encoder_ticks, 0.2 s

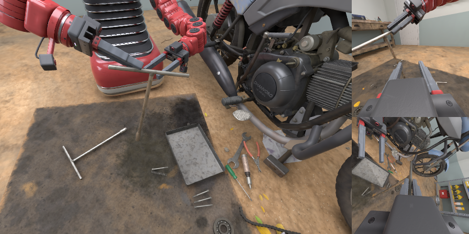R joints 41 27 -21 3 52 -24 -129, 785 -35 562, 36 80 -48, 68 13 72, 9. L joints 5 9 8 18 96 -24 -79, 686 28 465, 50 -86 -9, -87 -50 0, 45. Torso joints 200. Camera 1141 -82 794, -59 26 -77, 35 93 4
2513,2360,1815,2082,2642,1773,585,9,2108,2154,2141,2249,3144,1775,1152,45,200

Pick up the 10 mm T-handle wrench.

2483,2358,1840,2092,2691,1739,560,0,2108,2154,2142,2249,3144,1776,1154,45,200
